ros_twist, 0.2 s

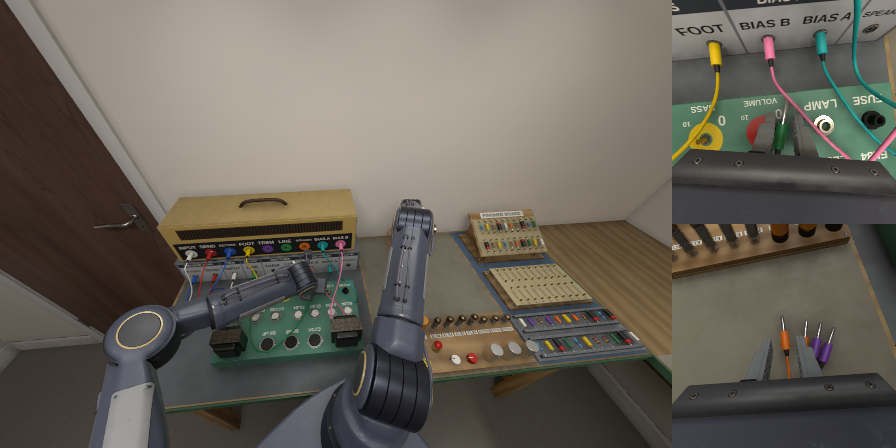R 276 -624 65, -46 41 -79, 66 75 0, 28. L 426 -278 70, 30 -31 -90, -72 -69 0, 20. Base. Head -40 41. Camera 38 -57 759, 58 -48 -66, -64 -77 0

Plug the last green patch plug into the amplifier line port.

right_twist: {linear: {x: 0.000, y: 0.000, z: 0.000}, angular: {x: 0.00, y: 0.00, z: 0.00}}
right_gripper: {position: 0.028}
left_twist: {linear: {x: -0.015, y: 0.012, z: 0.010}, angular: {x: 0.00, y: 0.00, z: 0.00}}
left_gripper: {position: 0.021}
cmd_vel: {linear: {x: 0.000, y: 0.000}, angular: {z: 0.00}}
head: {pan: 0.00, tilt: 0.00}
